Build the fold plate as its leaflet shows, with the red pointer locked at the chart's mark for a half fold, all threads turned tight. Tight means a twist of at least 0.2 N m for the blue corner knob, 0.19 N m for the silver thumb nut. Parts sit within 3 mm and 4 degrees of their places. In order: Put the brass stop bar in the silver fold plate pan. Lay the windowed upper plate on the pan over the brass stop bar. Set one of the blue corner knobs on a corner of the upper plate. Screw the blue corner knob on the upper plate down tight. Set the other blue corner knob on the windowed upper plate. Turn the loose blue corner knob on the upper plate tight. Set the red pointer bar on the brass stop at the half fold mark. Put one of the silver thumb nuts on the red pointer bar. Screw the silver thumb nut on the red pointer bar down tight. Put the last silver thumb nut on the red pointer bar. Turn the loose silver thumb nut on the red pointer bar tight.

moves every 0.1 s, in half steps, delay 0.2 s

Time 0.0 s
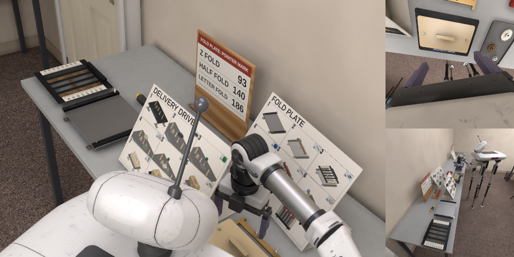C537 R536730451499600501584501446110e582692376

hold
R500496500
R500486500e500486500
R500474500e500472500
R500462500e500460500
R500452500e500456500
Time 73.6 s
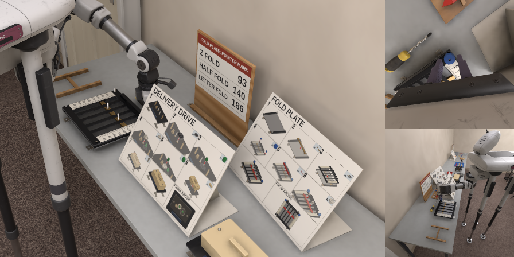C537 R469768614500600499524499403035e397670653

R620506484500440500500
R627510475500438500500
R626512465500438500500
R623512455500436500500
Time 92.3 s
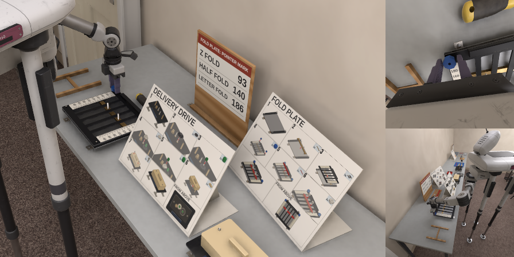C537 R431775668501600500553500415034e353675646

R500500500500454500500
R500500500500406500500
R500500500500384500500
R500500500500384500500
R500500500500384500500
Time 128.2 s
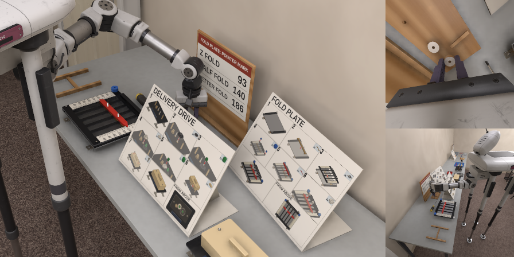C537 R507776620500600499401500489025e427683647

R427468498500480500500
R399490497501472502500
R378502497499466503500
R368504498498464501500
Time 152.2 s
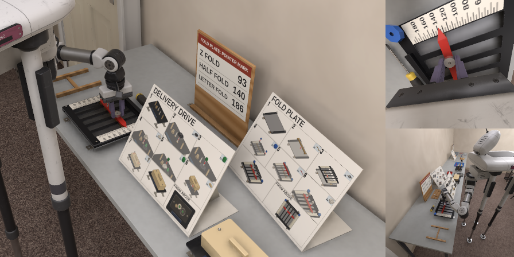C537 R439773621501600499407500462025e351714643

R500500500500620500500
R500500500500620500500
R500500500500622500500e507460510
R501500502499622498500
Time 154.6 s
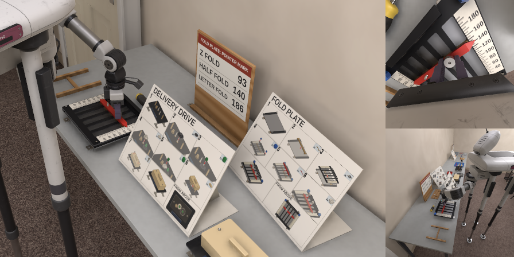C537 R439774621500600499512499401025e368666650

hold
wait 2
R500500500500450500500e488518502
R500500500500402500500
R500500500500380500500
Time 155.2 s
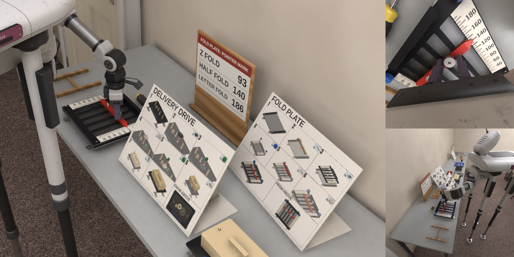C537 R439773621500600499510499400032e368666650

R500500500500378500500
R500500500500378500500
R500500500500378500500e479536500
R499502498500378500500
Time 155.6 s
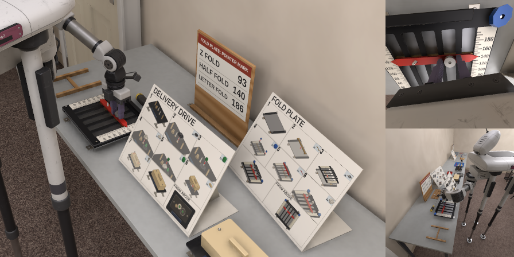C537 R439773621501600499577499436032e364672650

R499502498500378500500
R500500500500380500500
R500500500500380500500e480538497
R498500501500378500500
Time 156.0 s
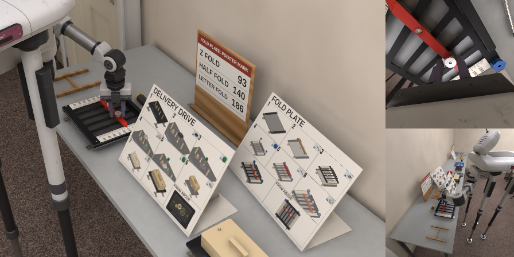C537 R439773621501600499598499518032e360679650

R500500500500378500500
R500500500500378500500
R500500500500378500500e485548492
R500500500500378500500
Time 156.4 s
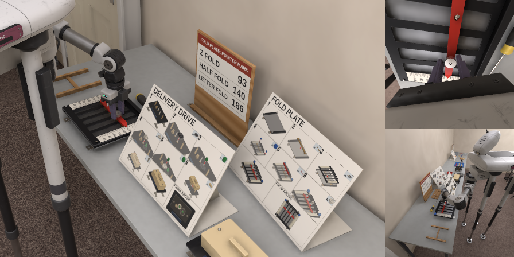C537 R439773621501600499549500587032e357686649

R500502500500378500500
R500502500501378502500
R500500500501378502500
R500500500500378500500e489550488
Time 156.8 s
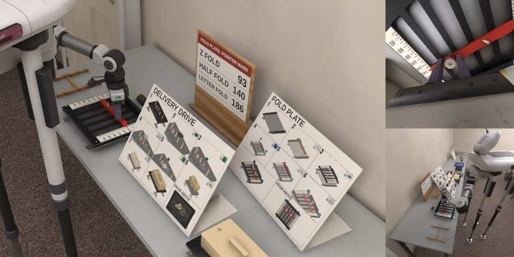C537 R439773621501600499464501593032e354696648

R498500501500378500500
R499500498500380500500
R499500498501380502500e496552484
R500500500501378502500
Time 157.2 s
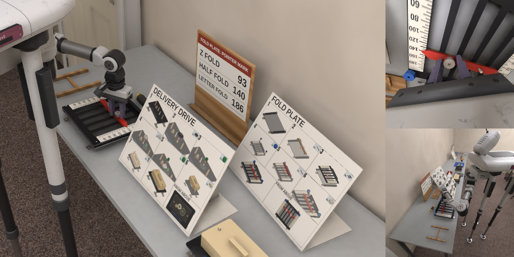C537 R439773621501600499405501531032e352706645

R500500500501384502468
R500502500500416500500
R500502500500452500500
R500500500500480500500
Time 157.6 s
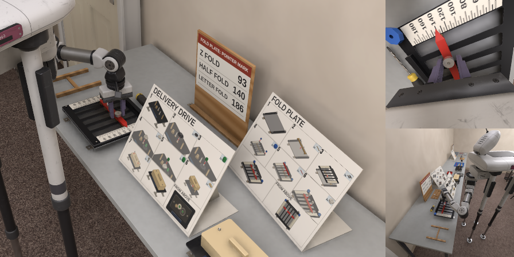C537 R439773621500600499415500448032e351716642

R500500500500494500500
hold
hold
hold
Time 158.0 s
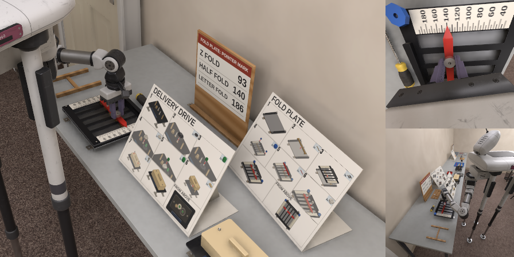C537 R439773621501600499428500430025e350719641

hold
R500500500500542500500
R500502500500584500500e503468514
R500502500500604500500
R500502500500604500500
R500502500500604500500
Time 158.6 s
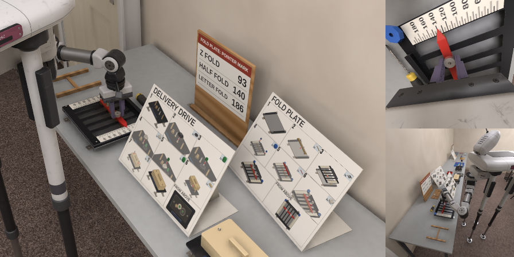C537 R439774621500600500407500462025e351715642

R500502500500604500500
R500502500500604500500
R500502500500604500500
R500502500500606500500e505464509
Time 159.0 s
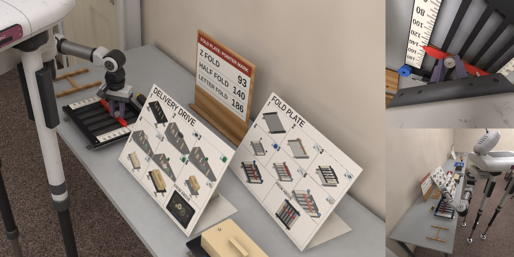C537 R439774621500600500407500536025e352706646

R500502500500606500500
R500502500500604500500
R500502500500604500500
R500502500500604500500
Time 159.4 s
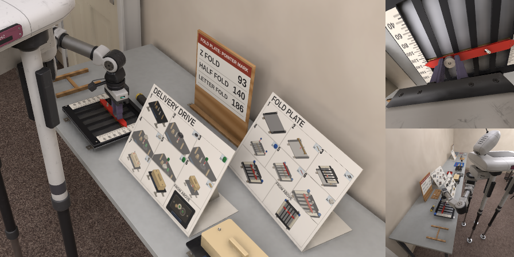C537 R439774621501600500457500590025e354697648

R500502500500604500500
R501502502500604500500e509472504
R501502502500606500500
R501502502500606500500
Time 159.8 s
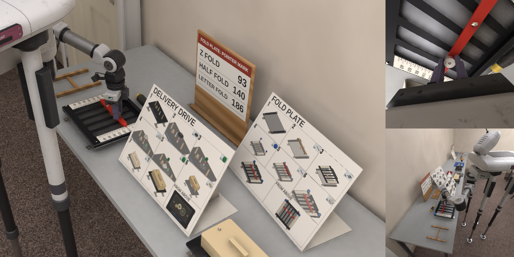C537 R439774621501600500531500595025e357688649

R500502500500602500500
R501502502500584500500
R501502502500566500500
R501502502500556500500
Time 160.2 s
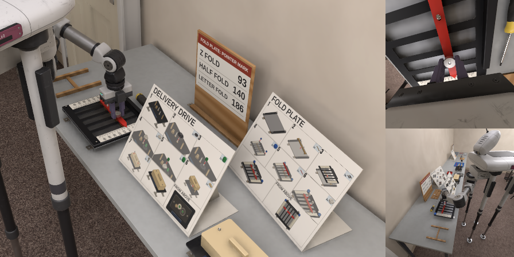C537 R439774621501600499590499544025e360680650

R501502502500554500500
R501502502500554500500
R501502502500554500500
R501502502500554500500
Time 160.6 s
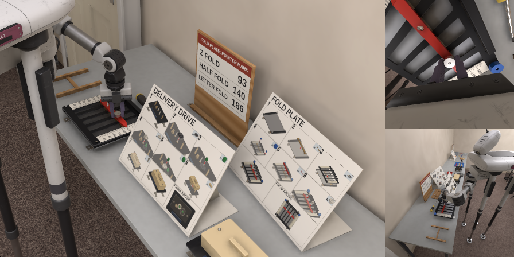C537 R439774621501600499599499511025e361678650

R501502502500554500500
R501502502500554500500e509492500
R501502502500552500500
R501502502500540500500
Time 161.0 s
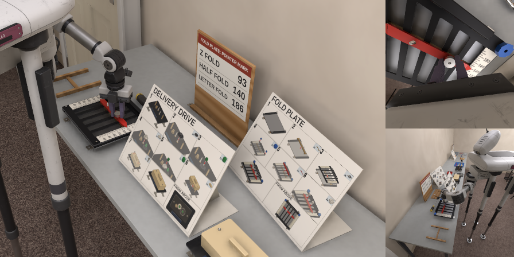C537 R439774621501600499596499472025e363674650

R501502502500528500500
R500500500500494500500
hold
hold
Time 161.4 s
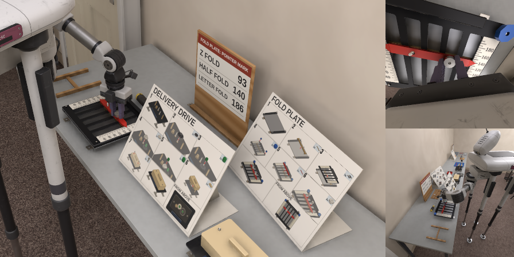C537 R439774621501600499586499449025e364672650

hold
hold
R500500500500524500500
R500500500500550500500
R500500500500560500500
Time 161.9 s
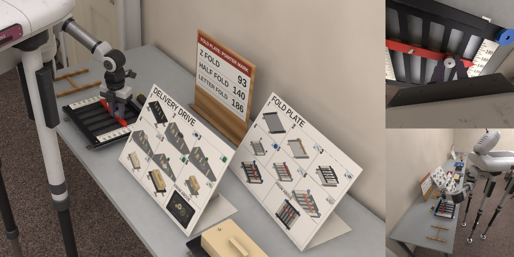C537 R439774621501600499589499454025e364673650

R500500500500552500500
R500500500500532500500
R500500500500514500500
hold
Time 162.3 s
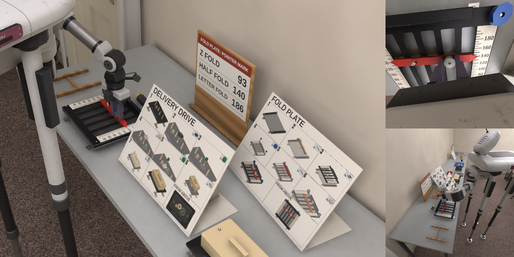C537 R439774621501600499566499425025e365670650

hold
R500500500500516500500
R500500500500530500500
R500500500500524500500
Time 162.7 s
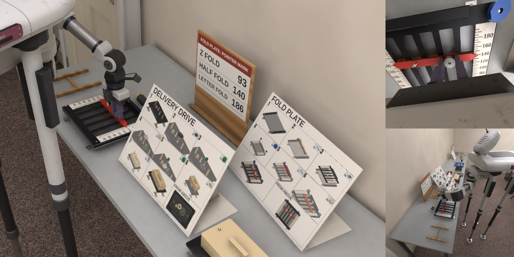C537 R439774621501600499563499422024e366669650

hold
hold
R500500500500502500510
R500500500500502500508
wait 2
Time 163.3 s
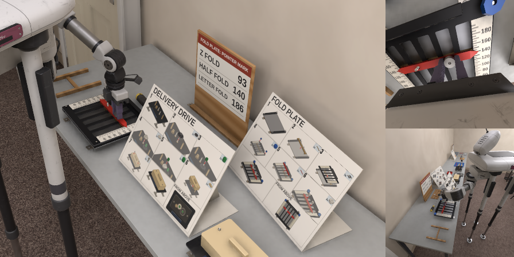C537 R439774621500600499553499415024e366668650

hold
hold
hold
hold
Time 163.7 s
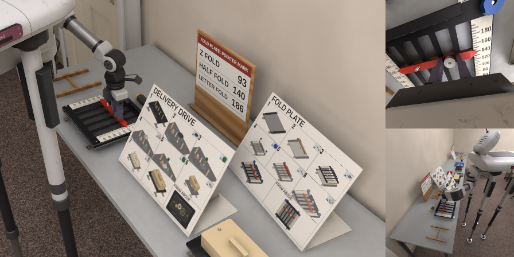C537 R439774621500600499552499415032e366668650

R502488499
R504472500
R517458498
R538456495
R571474494
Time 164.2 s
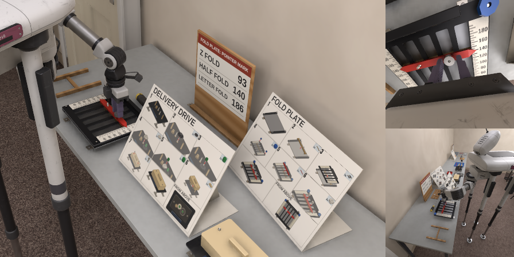C537 R440770621500600499552499415032e366666650

R602494491
R625508488499496498500
R635512485499486498500
R636512484500456500500
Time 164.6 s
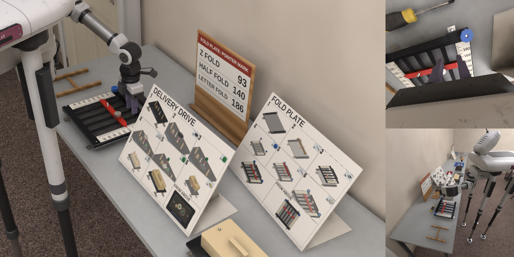C537 R456766619500600499552499415032e378665652

R630510485500424500500
R615510486502400499500
R595508490502388499500
R579506494502384499500
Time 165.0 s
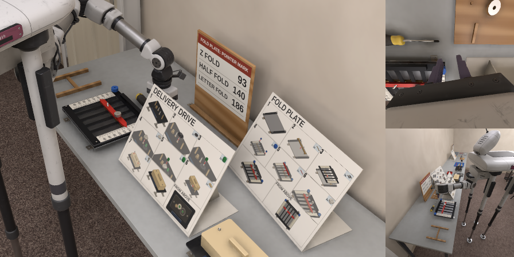C537 R484768616500600498581499441032e406673653

R570506495500384500500
R564506493500384500500
R562506494502386499500
R558504494502392499500
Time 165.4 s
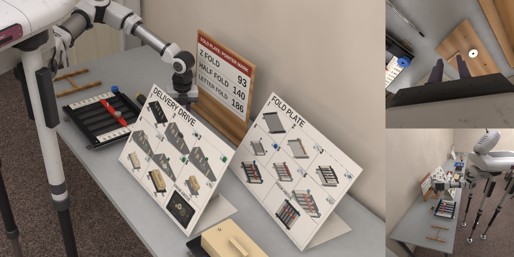C537 R502770614500600499595501530032e425677648

R552504495502402499500
R541504496502420499500
R530502497499442498500
R520500499499462498500
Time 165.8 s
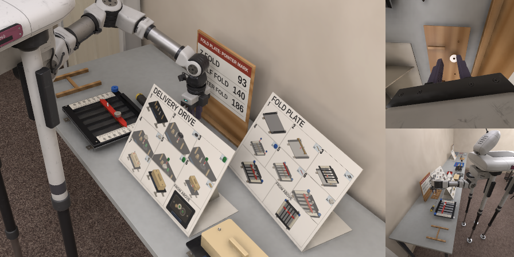C537 R512771612499600500553500585032e434679644

R512500498502478499500
R506500499502490499500
hold
hold
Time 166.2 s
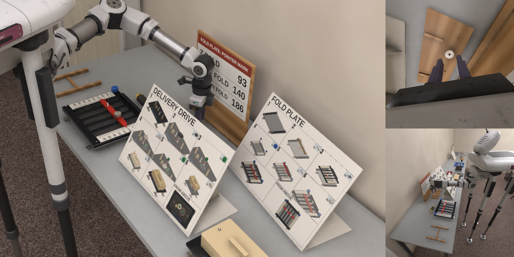C537 R515771612500600500536500593032e437679642

hold
hold
R500514500
R500530500
R499542498
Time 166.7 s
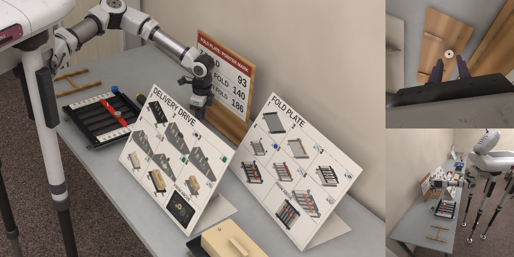C537 R515771612500600500536500593032e437679642

R499544498
R502536499
R500526500
hold
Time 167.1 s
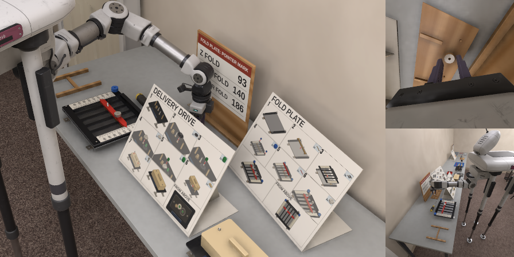C537 R515780612500600500536500593032e438683642

R500504500
hold
R500500500500500500468
hold
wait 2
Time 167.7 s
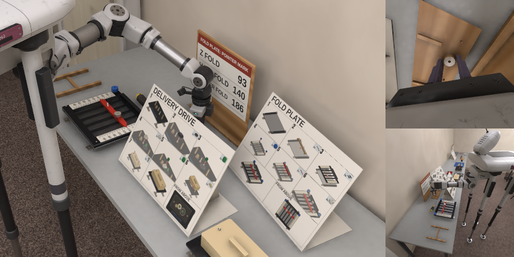C537 R515782612500600500536500593032e438685642

hold
hold
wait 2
R500486500
R500468500
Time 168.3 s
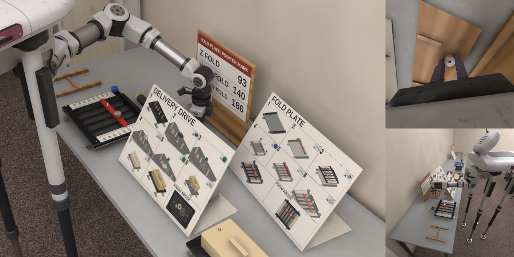C537 R515782612500600500536500593025e438685642

R500442500
R494424501498496501500
R479426507498478501500
R458446511500458500500
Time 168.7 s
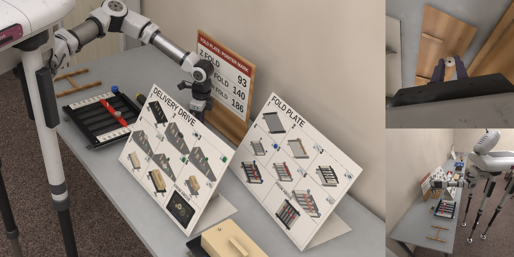C537 R515771612500600500535500594025e436679643

R434472517500434500500
R415490523500416500500
R402500529498402501500
R398502529498398501500
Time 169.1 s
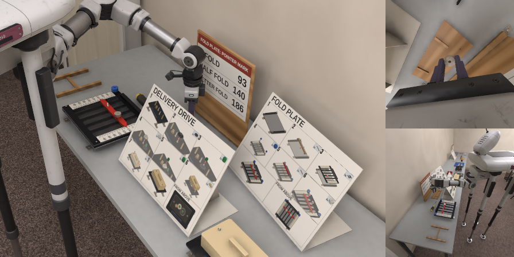C537 R505764615501600500500500600025e429672646

R395504529498396501500
R393502530501394502500e408470510
R394502531501394502500e398494513
R396502530500396500500e396500508
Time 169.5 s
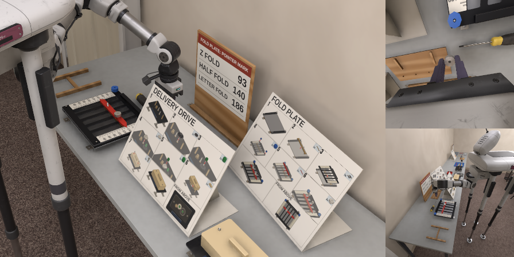C537 R484764621501600499433501574025e410665650

R395504529498396501500e392494501
R395504529498394501500e384508496
R395502529500394500500e384508487
R395502529500396500500
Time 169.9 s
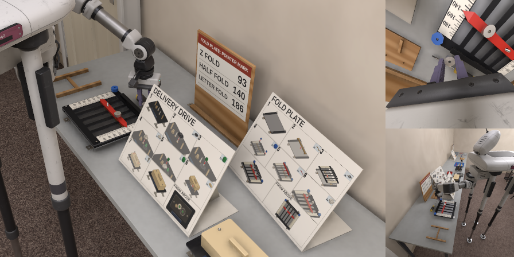C537 R462765627501600499400501507025e388663652

R401502528501402502500
R411502525499410503500e398512470
R429502520498428501500e415526473
R447502515500448500500e438516477
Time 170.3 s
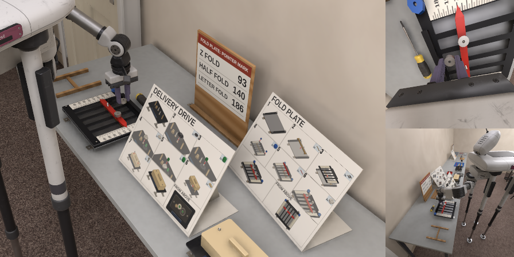C537 R439765634501600500426500433025e359663646

R465500512501466502500
R480500506501480502500
R490500503500490500500
hold
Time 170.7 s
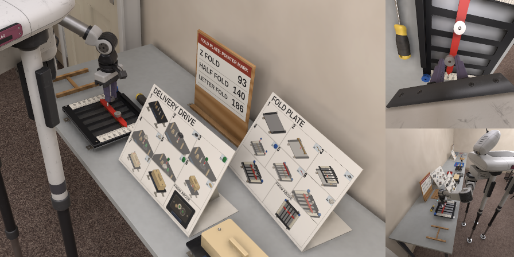C537 R431765637501600500447500415025e350665643

hold
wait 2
R498502501
R495504503
R493506504
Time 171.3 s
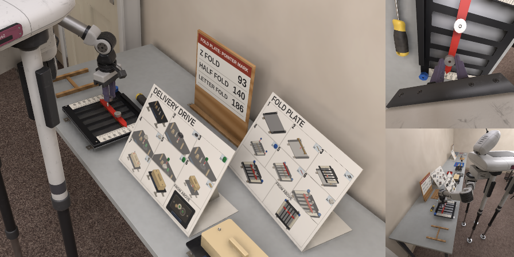C537 R430765637501600500449500414025e349665642

R491506505
R491506505
R491508505
R493510504
